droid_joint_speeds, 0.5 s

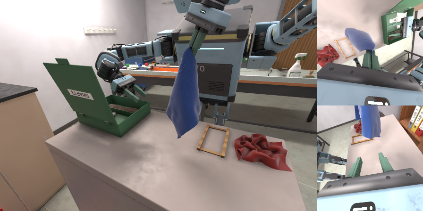R joints 107 68 -91 107 141 -52 -75, 468 -200 178, 0 86 -51, 100 0 0, 49. L joints 149 26 -99 92 130 -75 37, 476 28 367, -1 -39 -92, -45 -82 35, 2. Torso joints 418. Base. Camera 943 169 420, -78 -45 -44, -48 88 -5

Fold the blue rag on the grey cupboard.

[0.06, 0.00, -0.08, 0.00, 0.03, 0.01, -0.03, 0.56, -0.11, 0.21, 0.03, 0.14, 0.12, 0.26, 0.26, 0.98, 0.000, 0.000, 0.000, 0.000]
